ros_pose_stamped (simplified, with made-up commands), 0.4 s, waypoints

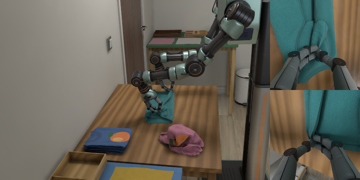R 421 -178 31, -39 3 -92, 92 1 -39, 0, tips 0 -9 146, 12 3 147, -12 5 147. L 485 139 38, -41 -16 -90, -90 23 37, 0, tips 0 8 146, 12 -1 146, -12 -5 146. Base. Camera 360 1738 861, 14 -91 -39, -99 -12 -7
right_pose: {position: {x: 0.4209, y: -0.1781, z: 0.0307}, orientation: {x: -0.693, y: -0.693, z: 0.129, w: 0.152}}
right_gripper: {position: 0.0000}
right_thumb: {thumb_x: 0.0000, thumb_y: -0.0089, thumb_z: 0.1460}
right_index: {index_x: 0.0115, index_y: 0.0035, index_z: 0.1466}
right_middle: {middle_x: -0.0115, middle_y: 0.0048, middle_z: 0.1466}
left_pose: {position: {x: 0.4855, y: 0.1394, z: 0.0384}, orientation: {x: 0.616, y: -0.754, z: -0.073, w: 0.215}}
left_gripper: {position: 0.0000}
left_thumb: {thumb_x: 0.0000, thumb_y: 0.0078, thumb_z: 0.1460}
left_index: {index_x: 0.0115, index_y: -0.0011, index_z: 0.1462}
left_middle: {middle_x: -0.0115, middle_y: -0.0046, middle_z: 0.1463}
base: {forward: 0.0000, left: 0.0000, turn_left: 0.000}

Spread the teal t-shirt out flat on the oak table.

right_pose: {position: {x: 0.4150, y: -0.1776, z: 0.0299}, orientation: {x: -0.693, y: -0.695, z: 0.122, w: 0.149}}
right_thumb: {thumb_x: 0.0000, thumb_y: 0.0165, thumb_z: 0.1315}
right_index: {index_x: 0.0115, index_y: -0.0151, index_z: 0.1368}
right_middle: {middle_x: -0.0115, middle_y: -0.0138, middle_z: 0.1370}
left_pose: {position: {x: 0.4709, y: 0.1395, z: 0.0335}, orientation: {x: 0.629, y: -0.747, z: -0.062, w: 0.206}}
left_thumb: {thumb_x: 0.0000, thumb_y: -0.0174, thumb_z: 0.1309}
left_index: {index_x: 0.0115, index_y: 0.0154, index_z: 0.1363}
left_middle: {middle_x: -0.0115, middle_y: 0.0134, middle_z: 0.1373}
base: {forward: 0.0002, left: 0.0000, turn_left: 0.000}
